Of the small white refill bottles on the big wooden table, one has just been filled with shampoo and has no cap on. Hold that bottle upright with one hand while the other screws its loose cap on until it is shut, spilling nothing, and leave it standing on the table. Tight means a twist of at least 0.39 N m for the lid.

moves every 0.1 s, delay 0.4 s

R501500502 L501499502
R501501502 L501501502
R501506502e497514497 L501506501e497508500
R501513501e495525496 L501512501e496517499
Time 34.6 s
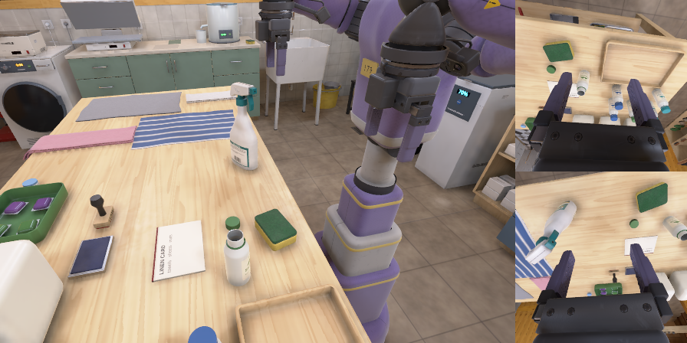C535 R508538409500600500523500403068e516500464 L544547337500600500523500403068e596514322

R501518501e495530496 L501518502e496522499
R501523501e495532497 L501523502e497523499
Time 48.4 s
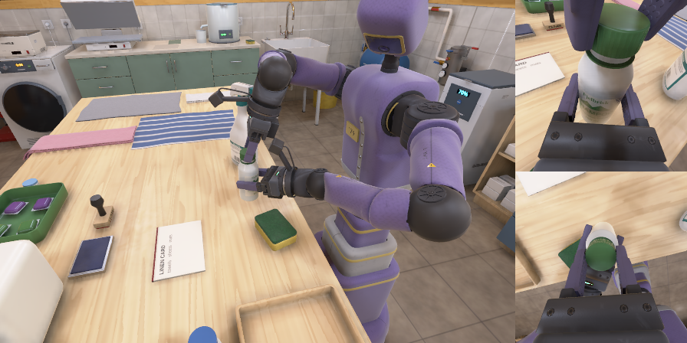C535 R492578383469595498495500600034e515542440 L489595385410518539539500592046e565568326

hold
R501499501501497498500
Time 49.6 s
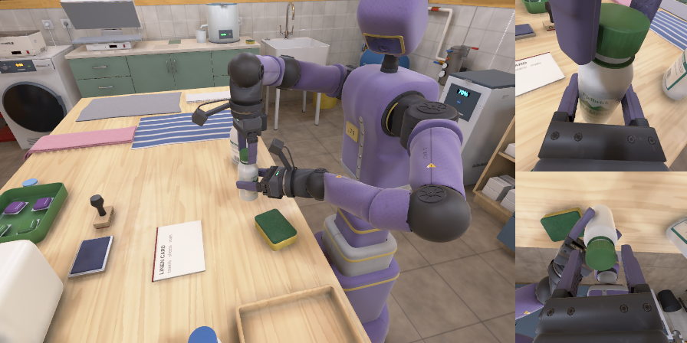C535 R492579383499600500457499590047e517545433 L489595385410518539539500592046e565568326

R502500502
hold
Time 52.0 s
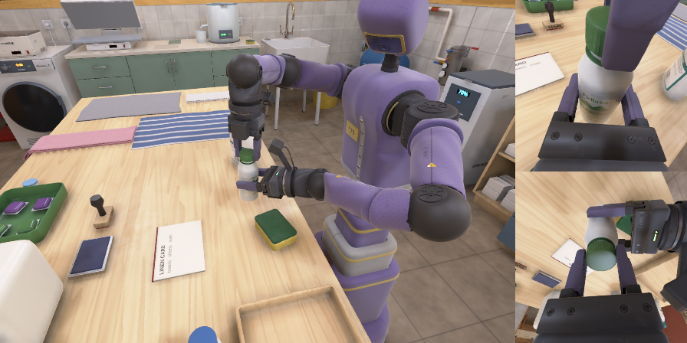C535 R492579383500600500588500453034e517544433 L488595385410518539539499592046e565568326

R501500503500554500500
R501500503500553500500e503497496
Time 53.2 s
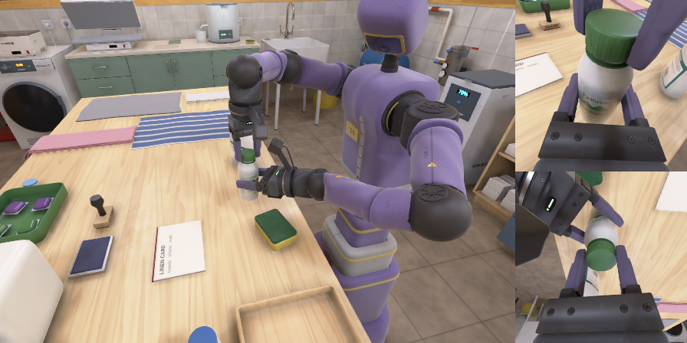C535 R492580383500600500407500464035e518542434 L489595385411518541542500591046e565567325

R501500502500512501500 L500499499500496500490
L501499500500496500490
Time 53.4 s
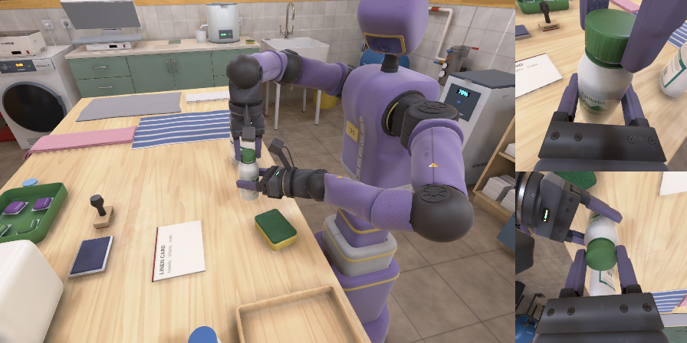C535 R493580383501600500401501484035e518542433 L489595385411518542542500591047e565567325

hold
hold
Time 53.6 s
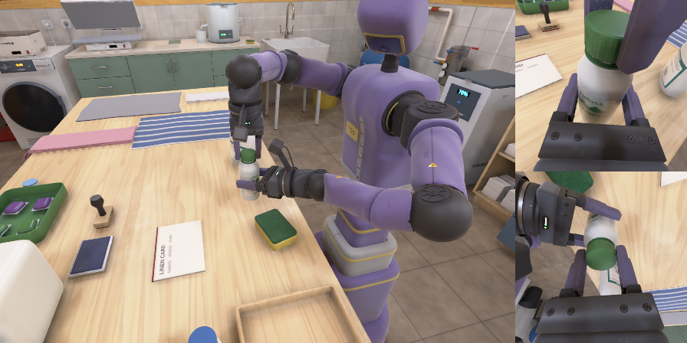C535 R493580383501600500400501496035e518542433 L489595385411518542543500590047e565568325

hold
hold
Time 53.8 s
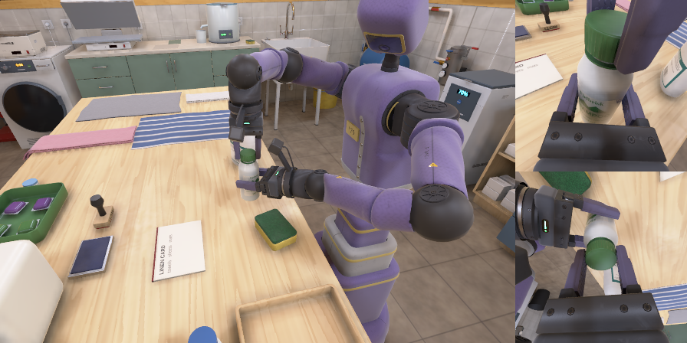C535 R493580383501600500400501501035e518541433 L489595385411518542543501590047e565567325

hold
hold
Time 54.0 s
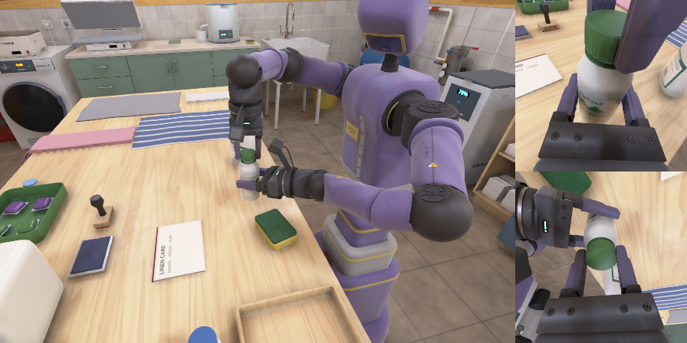C535 R493580384501600500400501501034e518541433 L489595385411518542543500590047e565567325

hold
R501500502500504501517
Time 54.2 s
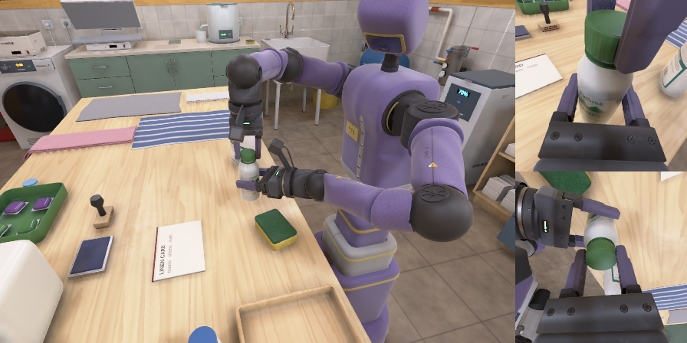C535 R493580384501600500400501501034e518541433 L489595385411518542543500590047e565567325

hold
hold
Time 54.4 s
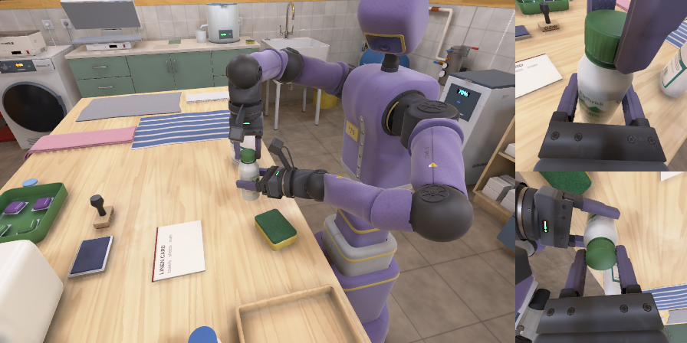C535 R493580384501600500400501501034e518541433 L489595385411518542543500590047e565567325

L501499501
hold
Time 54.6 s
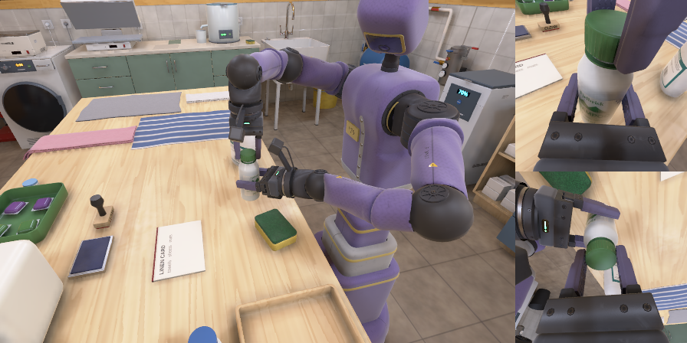C535 R493580384501600500400501501034e518541433 L489595385411518542543500590047e565567325

hold
R502497502 L501501502
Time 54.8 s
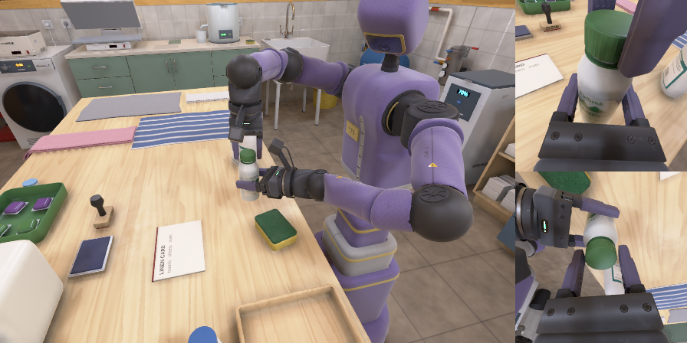C535 R493580384500600501400500501040e518541433 L489595385411518541542500591047e565568325

R503492502 L501505502
R503486503 L500510505
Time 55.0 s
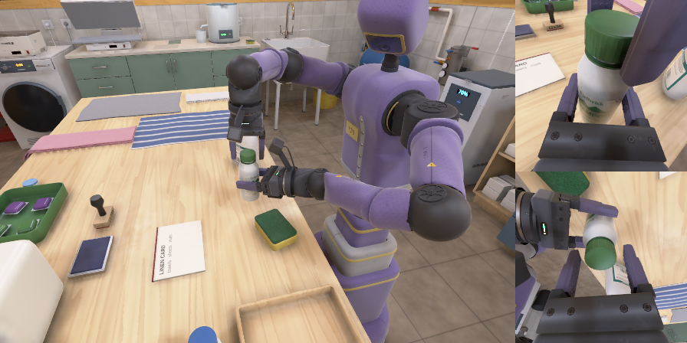C535 R492580383500600500400500503051e518541433 L489595385410518539539500592047e565567326

R503480504 L498512509
R505475506 L496514514
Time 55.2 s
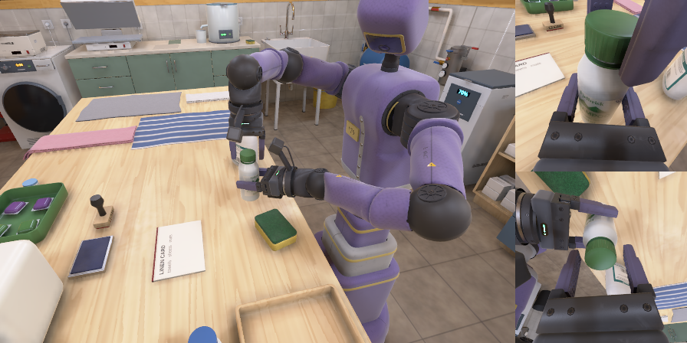C535 R492580383500600500400500504051e518541433 L489595385410518539539500592047e565567326

R508471508 L495514519
R509472509 L495514520
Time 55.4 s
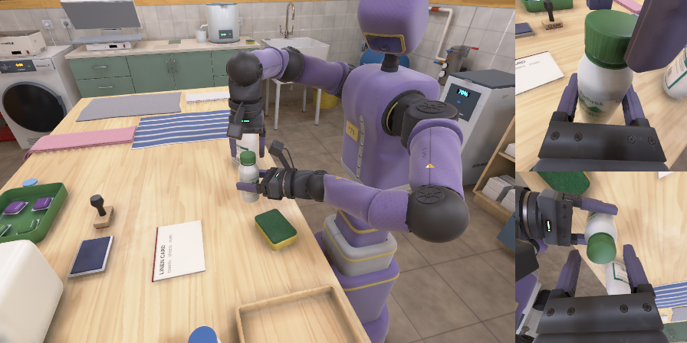C535 R493577383500600500400500504051e519540433 L488597385410518539540500592047e564568326

R510477510 L496515516
R509484509 L498513510
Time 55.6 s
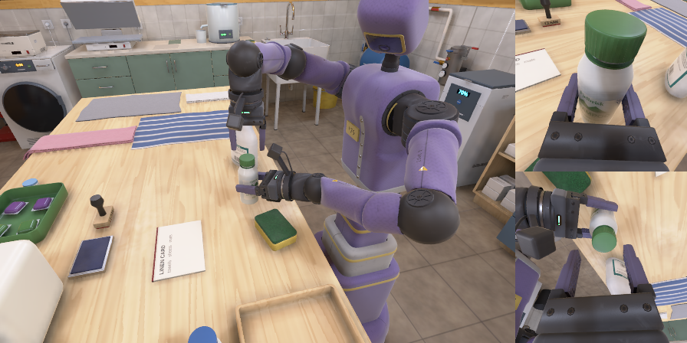C535 R493572384500600500400500504051e520538432 L488600387410518539540500592047e563570327

R507489508 L500510505
R505494506 L502506503
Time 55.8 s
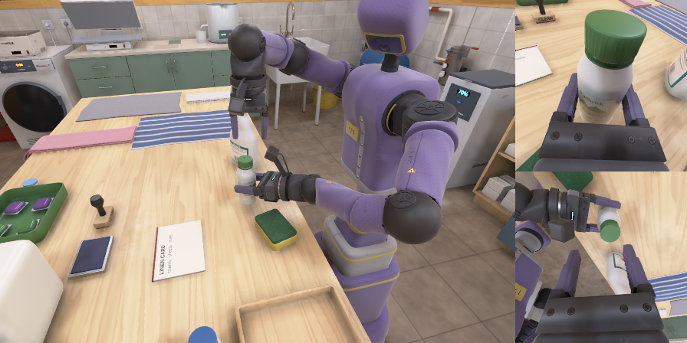C535 R494566385500600500400500504051e521535432 L486603392410518539540500592047e559573330

L502502501
L501500501
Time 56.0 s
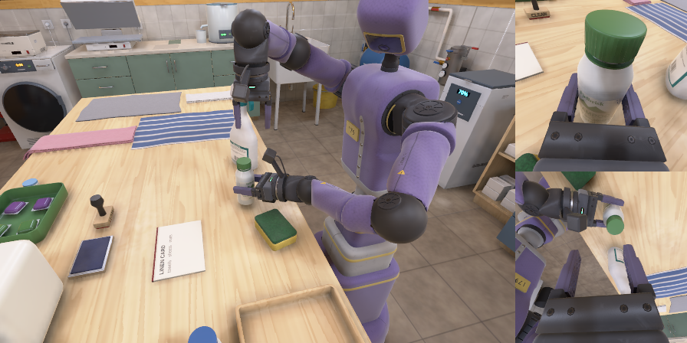C535 R496561387500600500400500504051e522533433 L485607395410518539540500592047e556576332

hold
R502500502
